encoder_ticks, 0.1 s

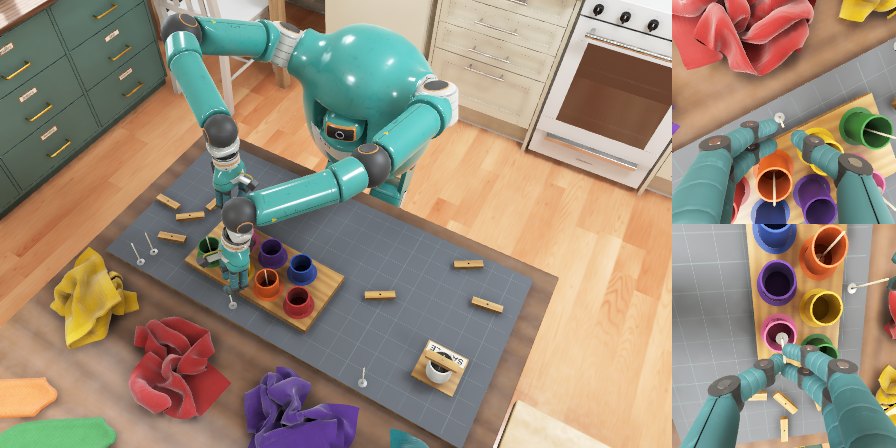R joints 136 51 -104 91 118 -72 60, 523 -68 161, 8 6 -100, 100 0 8, 0, tips 0 -6 145, 12 6 146, -12 3 146. L joints 119 27 -88 38 110 -78 96, 679 25 126, 15 -18 -97, -49 -87 8, 13, tips 0 16 145, 12 -15 147, -12 -14 147. Torso joints 434. Base. Camera 1129 569 1207, -52 -31 -79, -51 86 1
3590,2628,863,3085,3394,1233,2731,0,0,-6,145,12,6,146,-12,3,146,3398,2358,1045,2479,3302,1160,3141,13,0,16,145,12,-15,147,-12,-14,147,434,0,0,2048

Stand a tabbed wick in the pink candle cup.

3592,2625,854,3087,3396,1241,2731,0,0,-3,144,12,3,145,-12,1,145,3395,2360,1043,2486,3299,1167,3144,13,0,15,145,12,-15,146,-12,-14,146,433,0,0,2048
